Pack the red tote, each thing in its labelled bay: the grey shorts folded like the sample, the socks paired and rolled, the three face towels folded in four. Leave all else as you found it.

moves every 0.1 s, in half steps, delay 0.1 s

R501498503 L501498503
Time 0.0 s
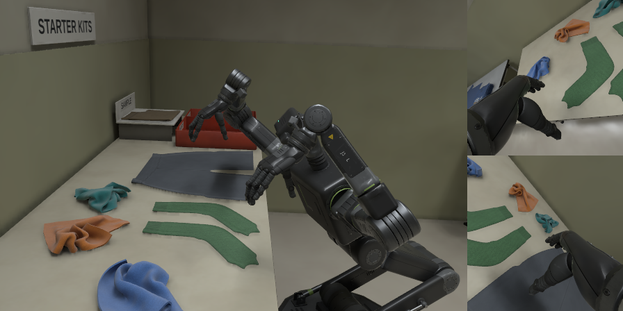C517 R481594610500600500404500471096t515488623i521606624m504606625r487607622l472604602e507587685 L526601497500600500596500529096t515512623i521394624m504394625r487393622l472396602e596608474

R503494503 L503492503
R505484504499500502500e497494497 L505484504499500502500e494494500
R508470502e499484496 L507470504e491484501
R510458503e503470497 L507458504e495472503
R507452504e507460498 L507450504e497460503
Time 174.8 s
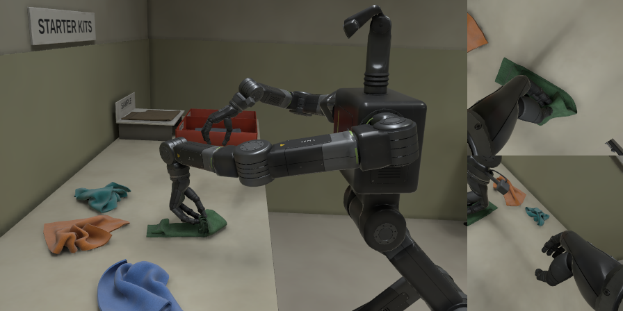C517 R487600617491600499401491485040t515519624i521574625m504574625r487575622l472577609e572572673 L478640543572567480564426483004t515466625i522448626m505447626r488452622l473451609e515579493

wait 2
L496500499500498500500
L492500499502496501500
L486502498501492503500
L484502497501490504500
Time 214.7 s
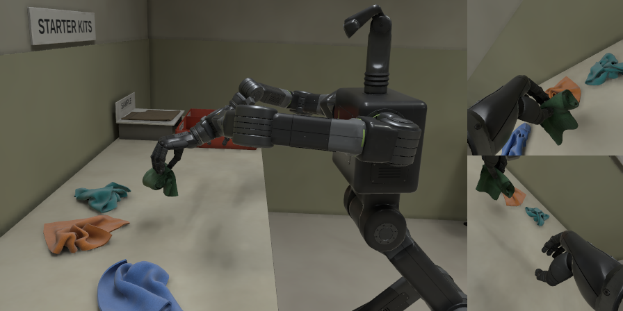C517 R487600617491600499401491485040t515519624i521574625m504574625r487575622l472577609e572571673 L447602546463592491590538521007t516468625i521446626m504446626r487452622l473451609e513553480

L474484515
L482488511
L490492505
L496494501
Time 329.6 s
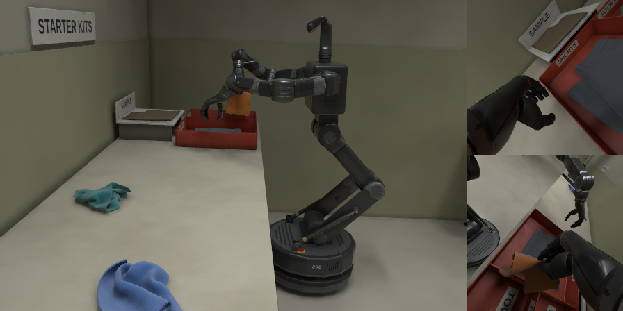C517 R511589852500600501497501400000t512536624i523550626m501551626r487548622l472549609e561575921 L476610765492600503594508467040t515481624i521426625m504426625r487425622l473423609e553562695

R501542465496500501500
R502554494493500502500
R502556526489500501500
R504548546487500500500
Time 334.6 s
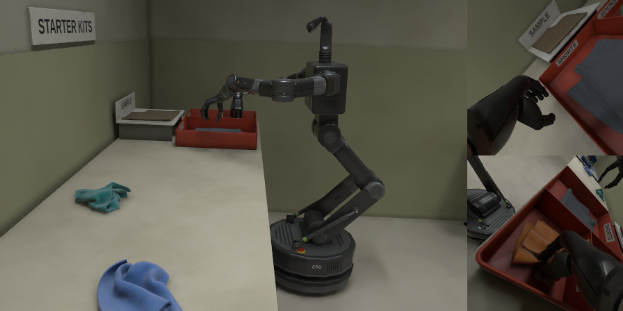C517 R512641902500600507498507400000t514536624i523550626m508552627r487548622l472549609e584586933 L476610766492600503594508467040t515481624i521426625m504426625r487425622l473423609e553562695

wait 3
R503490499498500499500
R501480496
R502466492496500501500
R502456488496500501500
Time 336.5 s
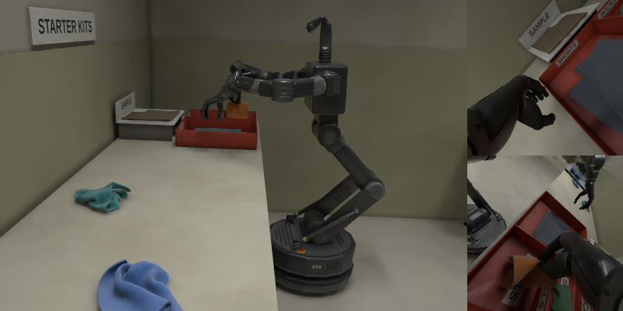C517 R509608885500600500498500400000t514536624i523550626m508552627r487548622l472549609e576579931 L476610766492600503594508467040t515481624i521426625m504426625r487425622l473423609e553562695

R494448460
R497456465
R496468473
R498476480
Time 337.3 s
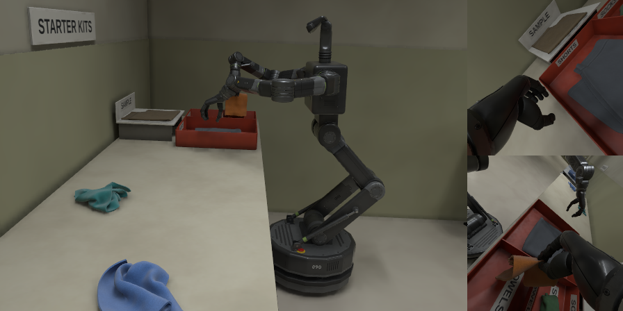C517 R506595874500600500498500400000t514536624i523550626m508552627r487548622l472549609e568577927 L476610765492600503594508467040t515481624i521426625m504426625r487425622l473423609e553562695

hold
R503498499 B500499500
R501498496
R502498494 B500497500
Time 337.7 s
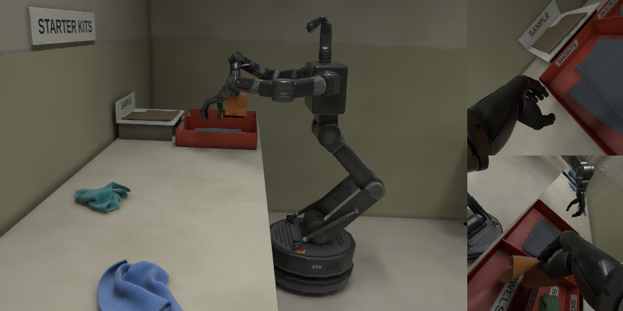C517 R506595874500600500498500400000t514536624i523550626m508552627r487548622l472549609e568577927 L476610766492600503594508467040t515481624i521426625m504426625r487425622l473423609e553562695

R501498490 B500496499
R500496487 B499495499
R499498485 B499494499
R500496481500498500500 B499493499
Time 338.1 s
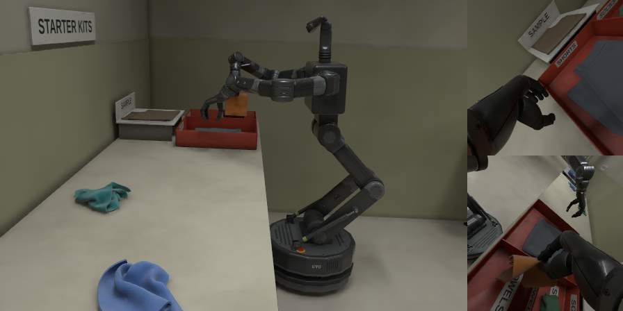C517 R506595874500600500497500400000t514536624i523550626m508552627r487548622l472549609e567577928 L476610767492600503594508467040t515481624i521426625m504426625r487425622l473423609e553562696

R500498479 B500492498
R499498479 B499490498
R498498474 B499489498
R498498474 B499489499
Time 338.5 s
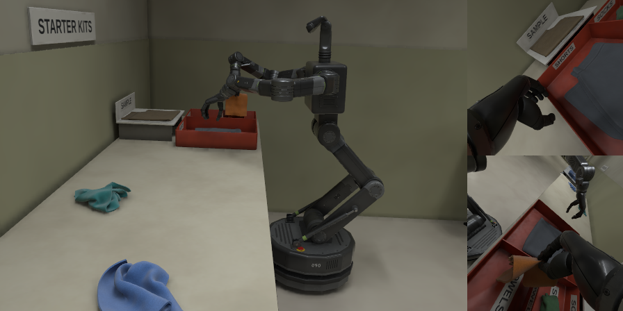C517 R507595874500600500498500400000t514536624i523550626m508552627r487548622l472549609e566577930 L476610771492600503594509466040t515481624i521426625m504426625r487425622l473423609e553562700

R499498470e487496489 B499488498
R496498467 B499487498
R496496467 B499486497
R497498465500498500500 B499485498
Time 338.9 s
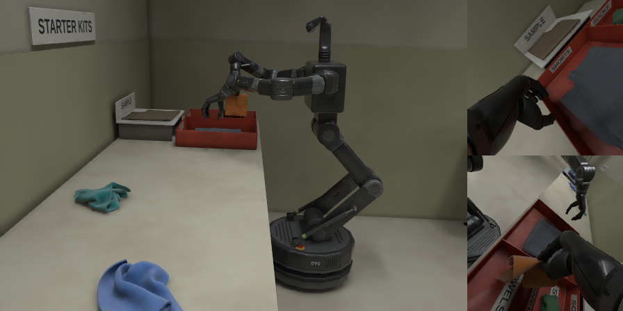C517 R507595874500600500497500400000t514536624i523550626m508552627r487548622l472549609e565577933 L476610776492600503594508466040t515481624i521426625m504426625r487425622l473423609e553562705

R495498463 B498484498
R496498461 B498484498
R496496461 B499484497
R497496459499498502500 B499483497
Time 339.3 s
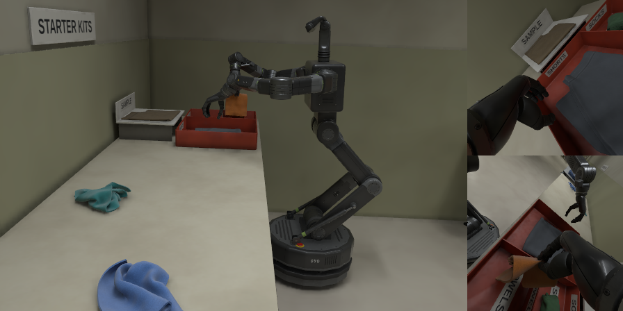C517 R507595874500600500498500400000t514536624i523550626m508552627r487548622l472549609e563578936 L477610784492600503593508465040t515481624i521426625m504426625r487425622l473423609e553562712

R495498458 B498482497
R495500458 B498482497
R497498457 B498482497
R495496456 B499482497
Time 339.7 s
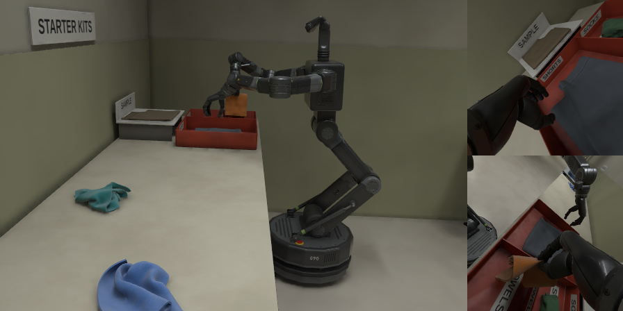C517 R507595875500600500498500400000t514536624i523550626m508552627r487548622l472549609e561578940 L477610791492600503593508464040t515481624i521426625m504426625r487425622l473423609e553562720

R494496454500498500500 B499482497
R493498456 B499482497
R495500456 B498482497
R497498457 B498482497
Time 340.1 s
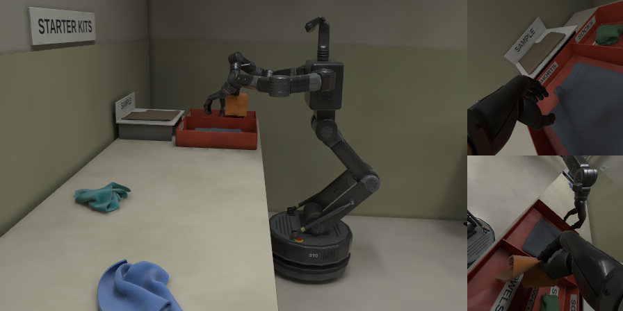C517 R506595875500600500497500400000t514536624i523550626m508552627r487548622l472549609e558578942 L478610801492600503593508464040t515481624i521426625m504426625r487425622l473423609e553562728

R497496459 B498482497
R495496456500498500500 B498482497
R495498458e479492474 B498483497
R496498461 B499484497
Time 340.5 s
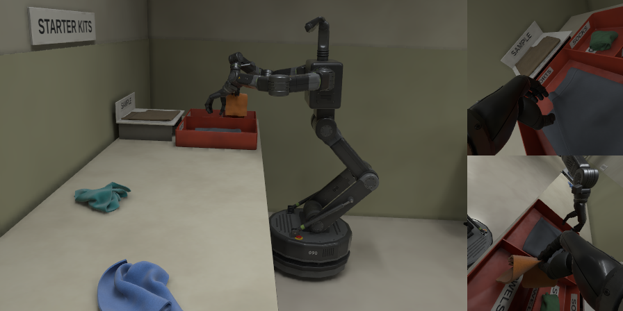C517 R507595875500600500497500400000t514536624i523550626m508552627r487548622l472549609e557578945 L479610809492600503592509463040t515481624i521426625m504426625r487425622l473423609e553562735

R496498461 B499484497
R495498463499498502500 B499485497
R497498465 B498485498
R498496468 B499486498
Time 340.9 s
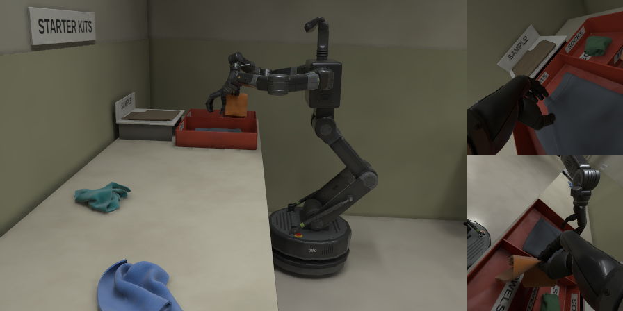C517 R507595875500600500497500400000t514536624i523550626m508552627r487548622l472549609e555577948 L479610817492600503592508462040t515481624i521426625m504426625r487425622l473423609e553562743

R498496468 B499487498
R497498472 B499488498
R497498472 B499489498
R499498477500498500500 B499489498
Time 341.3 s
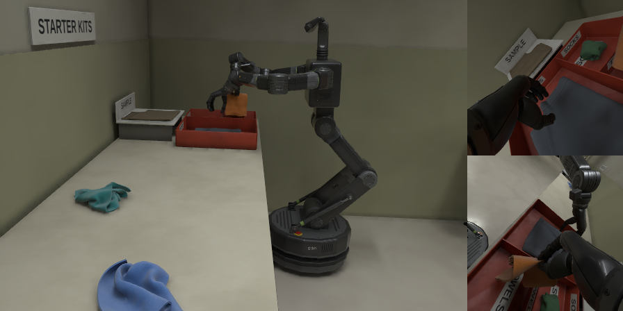C517 R507595875500600500497500400000t514536624i523550626m508552627r487548622l472549609e554577949 L480610823492600503592508461040t515481624i521426625m504426625r487425622l473423609e554562748

R499498477 B499490498
R500498481 B499492499
R499496483 B499493499
R499498485 B500494499
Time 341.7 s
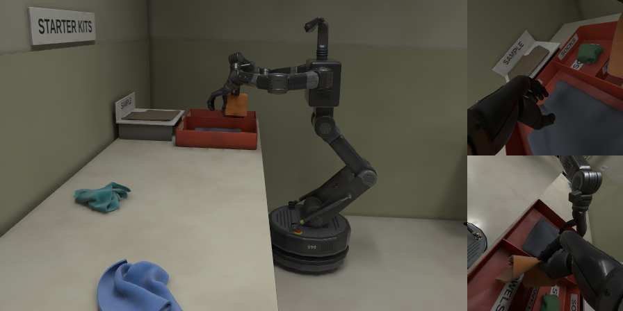C517 R507595875500600500497500400000t514536624i523550626m508552627r487548622l472549609e553577950 L481610828492600503592508461040t515481624i521426625m504426625r487425622l473423609e554562753

R500498487 B500495499
R500498494 B500496499
R502498494
hold
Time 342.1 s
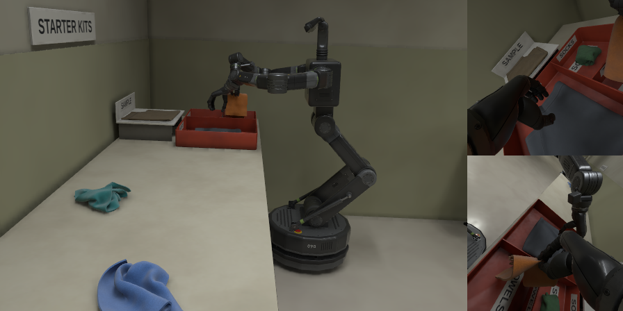C517 R507595875500600500497500400000t514536624i523550626m508552627r487548622l472549609e553577950 L481610830492600504592508461040t515481624i521426625m504426625r487425622l473423609e554562755

hold
hold
hold
hold
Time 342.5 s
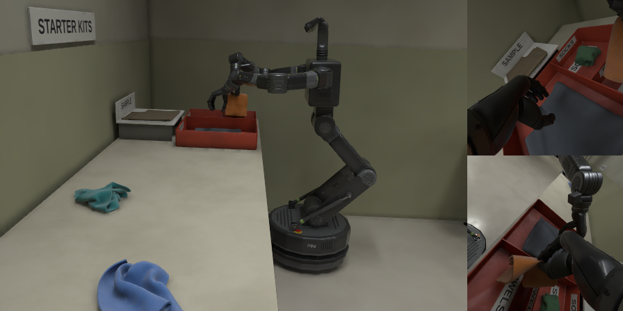C517 R507595874500600500497500400000t514536624i523550626m508552627r487548622l472549609e553577951 L481610831492600504592509461040t515481624i521426625m504426625r487425622l473423609e554562755

hold
hold
hold
L510494501497504501500
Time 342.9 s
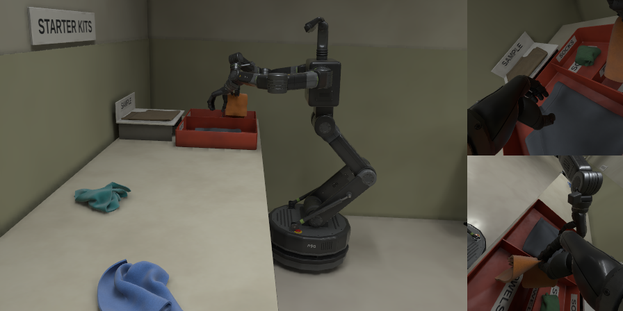C517 R507595875500600500497500400000t514536624i523550626m508552627r487548622l472549609e553577951 L481610831492600504592509461040t515481624i521426625m504426625r487425622l473423609e554562755

L520490502497508501500
L532484504495514503500
L541480505493520502500
L549474505491526503500
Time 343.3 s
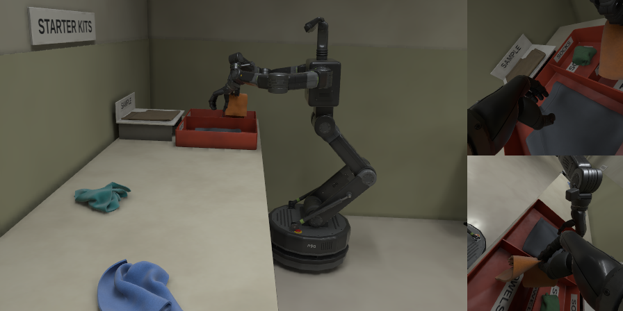C517 R507595874500600500497500400000t514536624i523550626m508552627r487548622l472549609e553577951 L484609831492600502590508456040t515481624i521426625m504426625r487425622l473423609e555561754

L556472510490530505500
L561470512488534505500
L565472515486536504500
L565472515486536504500
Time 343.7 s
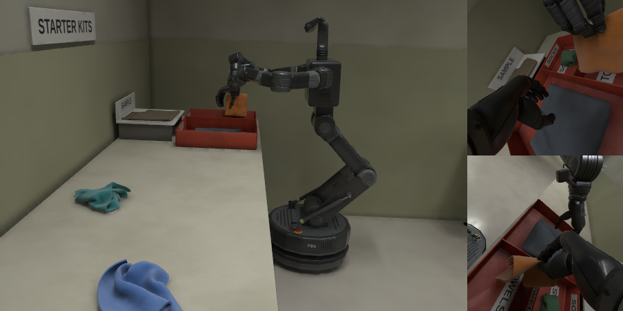C517 R507595874500600500497500400000t514536624i523550626m508552627r487548622l472549609e553577951 L493604832489599498580508440040t515481624i521426625m504426625r487425622l473423609e558559750

L562474516487538506500e512478489
L558476517489538509500e512480489
L555478518491538510500
L554480522492536510500
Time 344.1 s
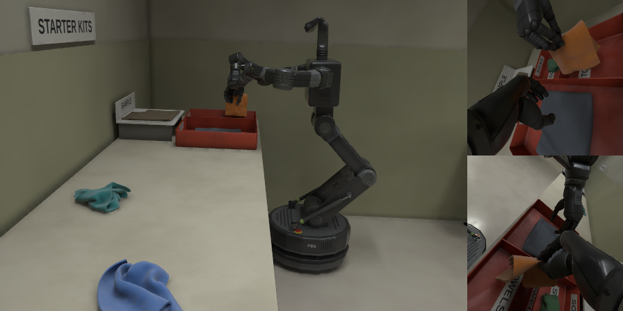C517 R507595875500600500497500400000t514536624i523550626m508552627r487548622l472549609e553577950 L503600834484598493565505424040t515481624i521426625m504426625r487425622l473423609e560555748

L551480523494538513500
L551482525494538513500
L548482526494538513500
L547484530494536513500
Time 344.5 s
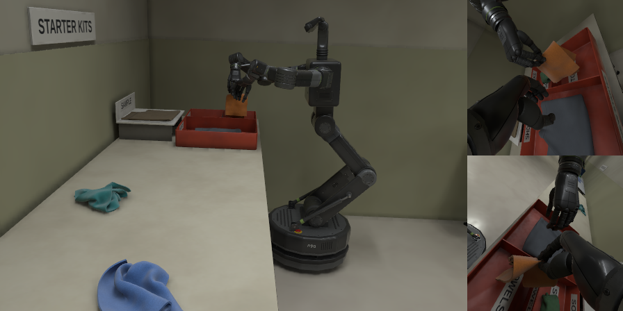C517 R507595875500600500497500400000t514536624i523550626m508552627r487548622l472549609e553577950 L514596839473596493541505409040t515481624i521426625m504426625r487425622l473423609e562555747

L544484533494536513500
L541488534494536511500
L536488533494534511500
L529492528495528509500
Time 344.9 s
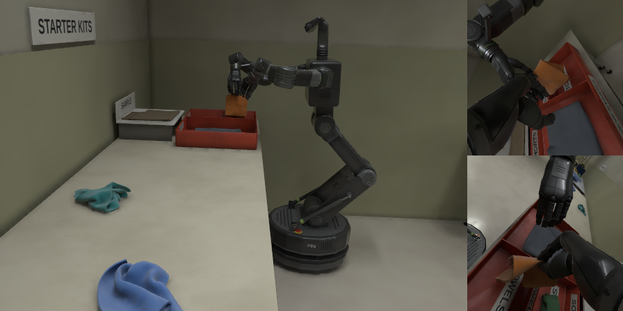C517 R507595875500600500497500400000t514536624i523550626m508552627r487548622l472549609e553577950 L521593845464593496517503402040t515481624i521426625m504426625r487425622l473423609e561554748

L524492525495522509500
L517496518496518505500
L515496513499514504500
L508498509499508502500
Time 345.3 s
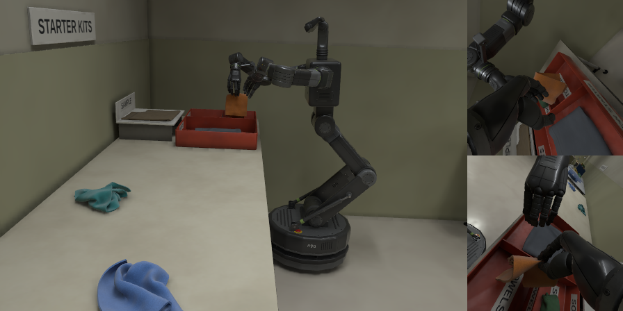C517 R507595875500600500497500400000t514536624i523550626m508552627r487548622l472549609e553577950 L526592849458591500501500400040t515481624i521426625m504426625r487425622l473423609e559553750

hold
hold
hold
Rt504526489i496483492m496489494
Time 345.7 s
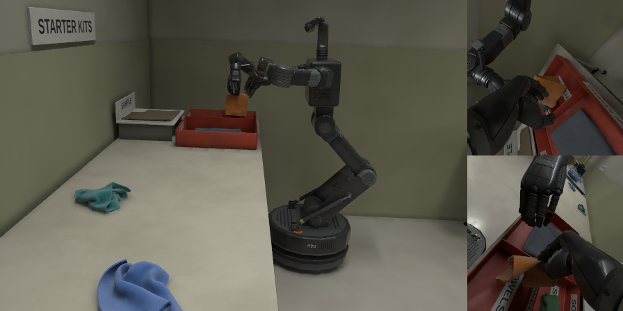C517 R507595875500600500497500400000t514536624i523550626m508552627r487548622l472549609e553577950 L526592850458591501497500400040t515481624i521426625m504426625r487425622l473423609e558553750

Rt503521492i496486493m496491495
Rt503518494i497487495m498491496
Rt503515496i496490496
Rt503513496i495493497m501492497
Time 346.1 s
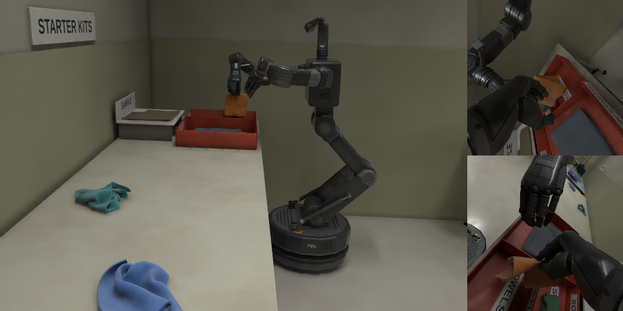C517 R507595875500600500497500400000t513536624i524549625m504552627r487548622l472549609e553577950 L526592850458591501498500400040t515481624i521426625m504426625r487425622l473423609e558553750

Rt504512497
Rt504511497m501493497
Rt504511497i498492497
Rt504510497i498493497
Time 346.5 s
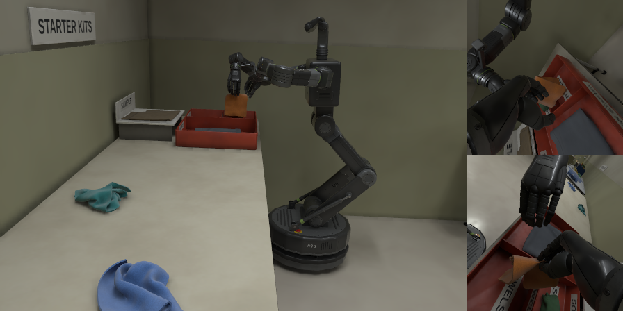C517 R507595875500600500497500400000t512536624i523549625m504552627r487548622l472549609e553577950 L526592850458591501498500400040t515481624i521426625m504426625r487425622l473423609e558553750

hold
hold
hold
Rt504511497m500494497
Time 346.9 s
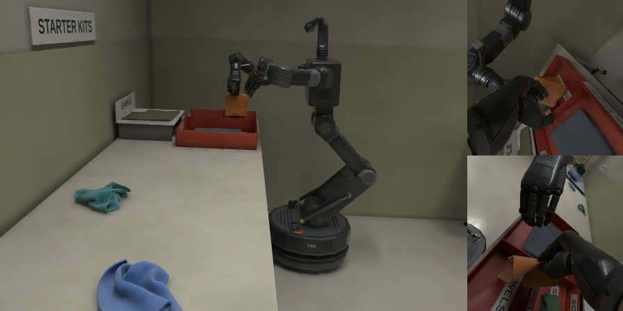C517 R507595875500600500497500400000t512534625i522548625m504551627r487548622l472549609e553577950 L526592850458591501498500400040t515481624i521426625m504426625r487425622l473423609e558553750

hold
hold
hold
Rt504510497
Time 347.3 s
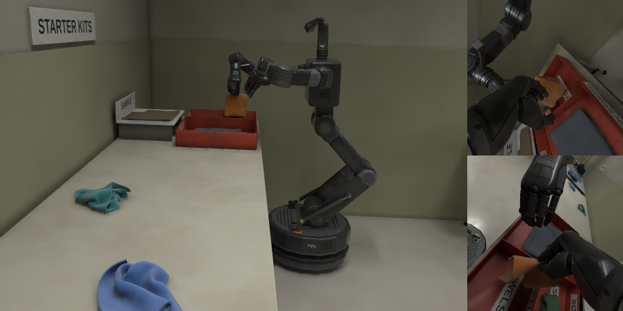C517 R507595875500600500497500400000t512534625i522548625m503551627r487548622l472549609e553577950 L526592850458591501498500400040t515481624i521426625m504426625r487425622l473423609e558553750

hold
hold
hold
hold
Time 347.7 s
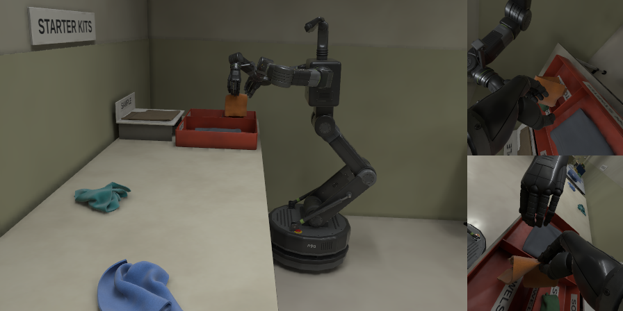C517 R507595875500600500497500400000t512534624i522547624m503551627r487548622l472549609e553577950 L526592850458591501498500400040t515481624i521426625m504426625r487425622l473423609e558553750

hold
hold
hold
hold
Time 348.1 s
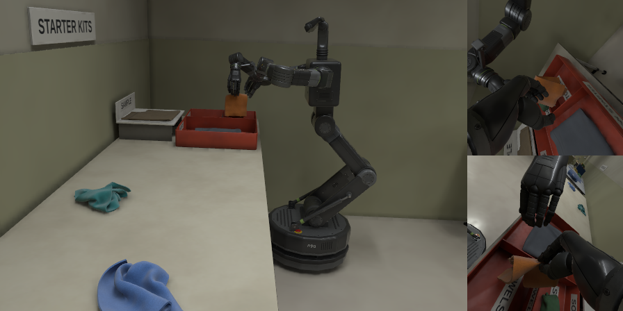C517 R507595875500600500497500400000t512534624i522547624m503551627r487548622l472549609e553577950 L526592850458591501498500400040t515481624i521426625m504426625r487425622l473423609e558553750

hold
hold
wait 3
L507500504499500502500t500501500i500499500m500499500r500499500l500499500
L511502512501500504500t500507500i500493500m500493500r500493500l500494500
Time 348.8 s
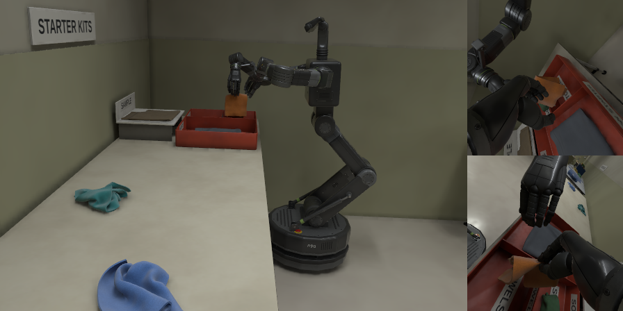C517 R507595875500600500497500400000t512534624i522547624m503551627r487548622l472549609e553577950 L526592850458591501498500400040t515481624i521426625m504426625r487425622l473423609e558553750

L517506520500500506500t500510500i500490500m500490500r500490500l500493500
L519508525499500508500e484498516
L525510533501500511500l500496500e480496523
L525512540501500511500m500499500l500497500
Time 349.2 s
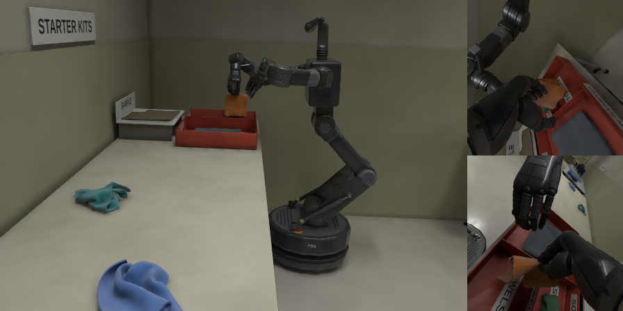C517 R507595875500600500497500400000t512534624i522547624m503551627r487548622l472549609e553577950 L528593853455589501498500400055t515488624i521418625m504418625r487417622l473417609e557553752

L524512548500500513500
L519516550499500515500
L514512553500500513500
L509510556501500511500
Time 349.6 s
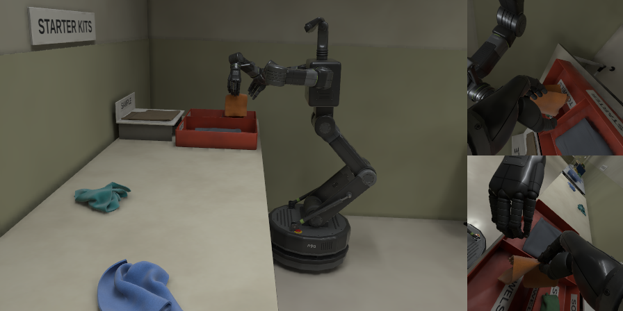C517 R507595875500600500497500400000t512534624i522547624m503551627r487548622l472549609e553577950 L532596862448585501498500400060t515491624i521416625m504416625r487415622l473413609e551554760

L505508556501500509500
L503508556501500509500
L504506554501500509500
L502506553501500509500
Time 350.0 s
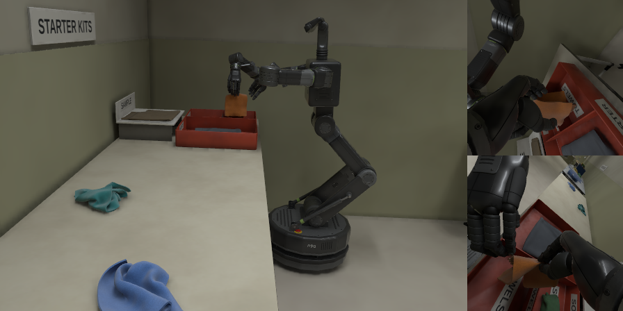C517 R507595875500600500497500400000t512534624i522547624m503551627r487548622l472549609e553577950 L532598872442582501498500400060t515491624i521416625m504416625r487415622l473413609e544556771

L490506549499500508500
L476504543
L464500528e493496521
L457498515e498494506
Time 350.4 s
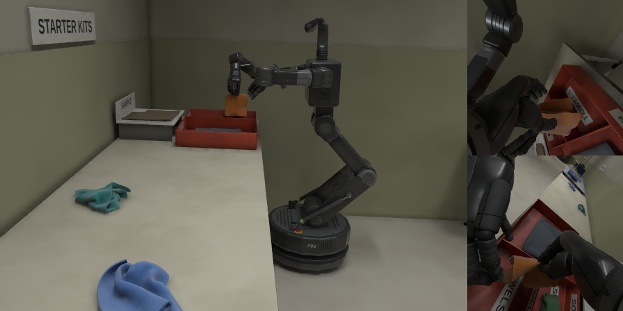C517 R507595875500600500497500400000t512534624i522547624m503551627r487548622l472549609e553577950 L531599881439579501498500400060t515491624i521416625m504416625r487415622l473413609e539557781

L458496505e501494496
L466498502e501500496
L473496500e502500494
L481498500e501502498
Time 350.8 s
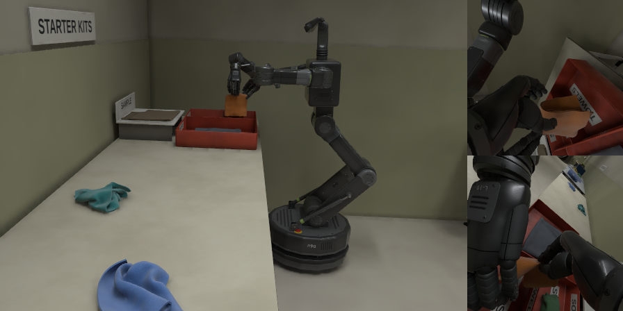C517 R507595875500600500497500400000t512534624i522547624m503551627r487548622l472549609e553577950 L523599884439579501498499400060t515491624i521416625m504416625r487415622l473413609e539556782

Le501498498
hold
hold
hold
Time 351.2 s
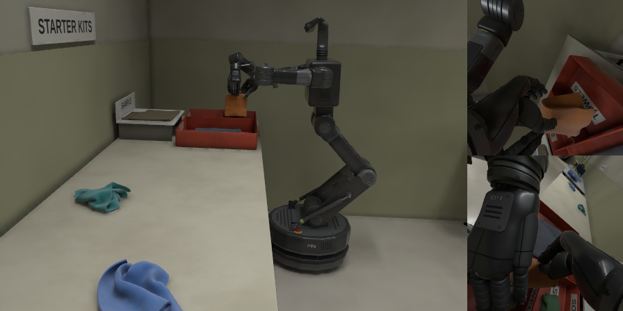C517 R507595875500600500497500400000t512534624i522547624m503551627r487548622l472549609e553577950 L519599884439579501498500400060t515491624i521416625m504416625r487415622l473413609e539556782

hold
hold
L501500498
hold
hold
L503498499
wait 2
L503498497t500494500i500505500m500505500r500505500l500504500
L502498494
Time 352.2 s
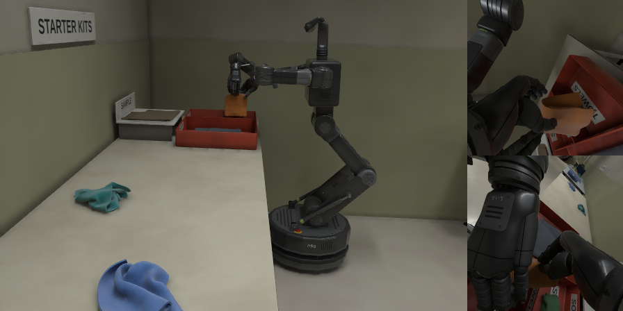C517 R507595875500600500497500400000t512534624i522547624m503551627r487548622l472549609e553577950 L519600883439579501498500400060t515491624i521416625m504416625r487415622l473413609e539556781

L502496492i500505500m500505500r500505500l500504500
L502496492t500496500i500505500m500505500r500505500l500504500
L502496492t500496500i500505500m500505500r500505500
L502498492t500496500i500505500m500505500r500505500l500504500
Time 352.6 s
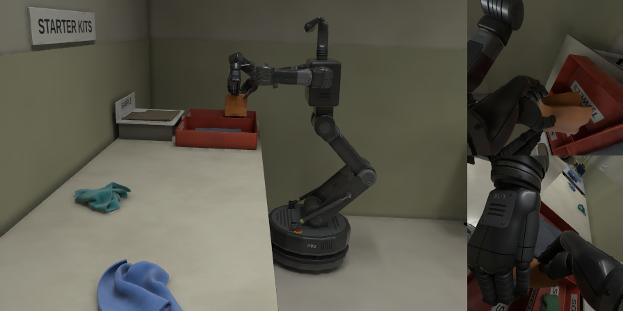C517 R507595875500600500497500400000t512534624i522547624m503551627r487548622l472549609e553577950 L519599882439579501498500400048t515485624i521422625m504422625r487422622l473419609e540556780

L502498492t500496500i500505500m500505500r500506500l499504500
L502496492t500496500i500505500m500505500r500506500
L502496492t500496500i500505500m500505500r500506500l500504500
L502496492t500496500i500505500m500505500r500506500l500504500
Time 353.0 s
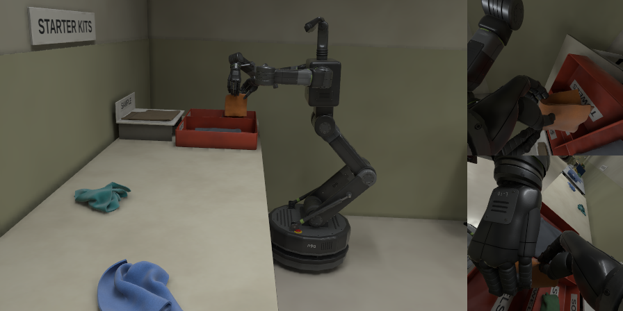C517 R507595875500600500497500400000t512534624i522547624m503551627r487548622l472549609e553577950 L520599881439579501498500400036t515480624i521429625m504428625r487429622l472424609e540556779

L503498490t500496500i500505500m500505500r500506500l500504500
L503498490t500495500i500505500m500505500r500506500l500505500
L502496492t500495500i500505500m500505500r500506500l500505500
L502496492t500495500i500505500m500505500r500506500l500505500
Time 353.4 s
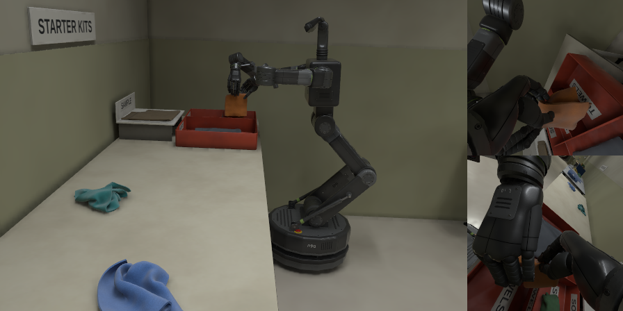C517 R507595875500600500497500400000t512534624i522547624m503551627r487548622l472549609e553577950 L520599879439579501498500400025t515475625i521435625m504435625r487437622l472429609e541556777

L502496492t499495500i500505500m500505500r500506500l500505500
L502498492t499495500i500505500m500506500r500506500l500506500
L502498492t500495500i500505500m500506500r500506499l500506500
L502496492t500494500i500506500m500506500r500506499l500506500
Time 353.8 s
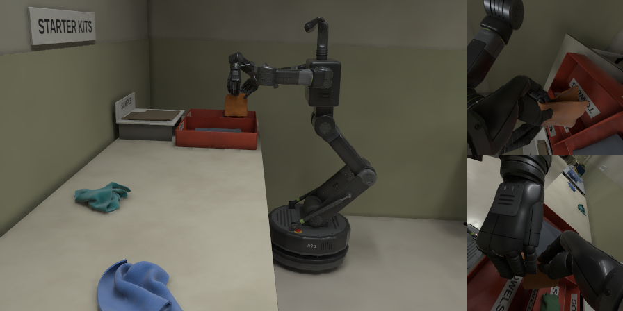C517 R507595875500600500497500400000t512534624i522547624m503551627r487548622l472549609e553577950 L520599878438579501498500400013t515469625i521441626m504441626r487444622l472436609e542556776

L502496492t500494500i500506500m500506500r500506500l500506500
L502496492t500493499i500506499m500507499r500505500l500506500
L502498492t500491499i500507499m500508499l500506500
L502498494t500493498i500503499m500504498l500507500
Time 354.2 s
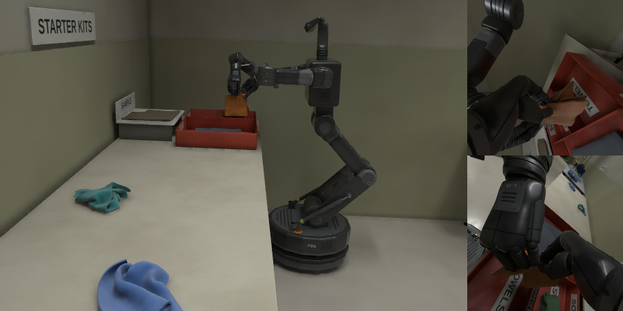C517 R507595875500600500497500400000t512534624i522547625m503551627r487548622l472549609e553577950 L520599877439579501498500400006t515467626i521447626m504446627r487451622l472443610e542556774

L501498496t501487496i499506498m501505497l500506500
Lt502480494i499509497m501507496
Lt502478493i499511496m501509496
Lt502478493
